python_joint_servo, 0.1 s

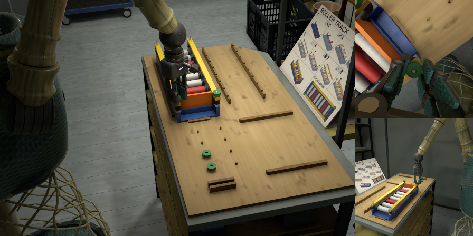R joints 160 -3 7 130 2 -29 77, 554 -155 120, 1 1 -100, -95 -32 -1, 26. Torso joints 630. Base. Camera 11 -1339 989, 33 73 -60, 89 -45 -5
arm.servo_j([2.785, -0.058, 0.120, 2.264, 0.034, -0.507, 1.344])
arm.gripper.move(0.026)
torso.move(0.630)
base.move(0.000, 0.000, 0.000)

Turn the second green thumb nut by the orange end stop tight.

arm.servo_j([2.793, -0.132, 0.081, 2.266, 0.192, -0.511, 1.547])
arm.gripper.move(0.000)
torso.move(0.629)
